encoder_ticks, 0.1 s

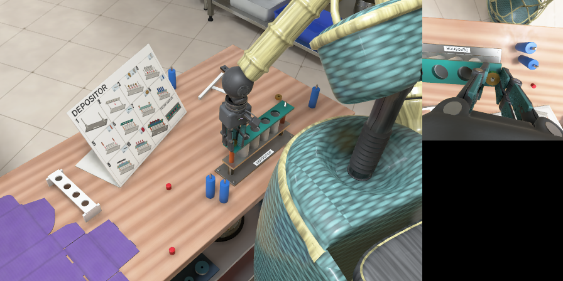R joints 135 16 41 130 -68 -42 79, 517 -21 164, 0 0 -100, -10 99 0, 24. Torso joints 661. Base. Camera -257 457 1106, 62 -32 -72, -45 -90 2
3580,2234,2515,3528,1273,1570,2945,24,661,0,0,2048

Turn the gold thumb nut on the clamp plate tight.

3618,2192,2475,3531,1321,1628,3228,0,661,0,0,2048
